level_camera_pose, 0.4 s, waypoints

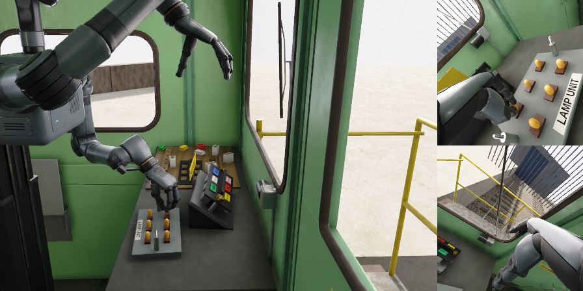R -37 120 947, 0 100 0, 100 0 -6, 96, tips 17 -13 122, 29 106 123, 6 107 125, -18 107 121. L -168 583 1114, 7 100 1, -92 6 39, 2, tips 17 -36 123, 24 -54 124, 6 -54 124, -14 -43 56. Base. Camera 639, 0 31 95, 100 -1 0
R491530487500600500600500494096t500500500i500500500m500500500r500500500 L458646528507600501408506539002t500500500i500500500m500500500r500500500 B500500500

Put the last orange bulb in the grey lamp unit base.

L458647528507600501408506539000t500492497i500503499m500506497
